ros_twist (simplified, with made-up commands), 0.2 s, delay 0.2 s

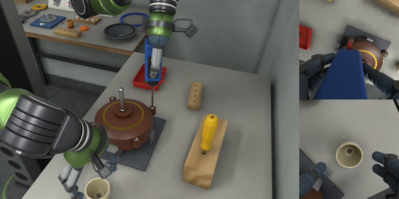R 436 -300 87, 0 0 -100, -51 -86 0, 76, tips 0 -47 146, 12 46 147, -12 46 146. L 485 -33 223, -12 3 -99, 27 -96 -7, 35, tips 0 24 142, 12 -29 146, -12 -28 146. Base. Camera 652 -562 597, -24 71 -66, 95 32 0

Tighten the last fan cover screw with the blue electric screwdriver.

right_twist: {linear: {x: 0.000, y: 0.000, z: -0.001}, angular: {x: 0.00, y: 0.00, z: 0.00}}
right_gripper: {position: 0.077}
right_thumb: {thumb_x: 0.000, thumb_y: 0.000, thumb_z: 0.000}
right_index: {index_x: 0.000, index_y: 0.000, index_z: 0.000}
right_middle: {middle_x: 0.000, middle_y: 0.000, middle_z: 0.000}
left_twist: {linear: {x: 0.080, y: -0.010, z: 0.086}, angular: {x: 0.00, y: 0.00, z: -0.19}}
left_gripper: {position: 0.020}
left_thumb: {thumb_x: 0.000, thumb_y: 0.000, thumb_z: 0.000}
left_index: {index_x: 0.000, index_y: 0.000, index_z: 0.000}
left_middle: {middle_x: 0.000, middle_y: 0.000, middle_z: 0.000}
cmd_vel: {linear: {x: 0.000, y: 0.000}, angular: {z: 0.00}}
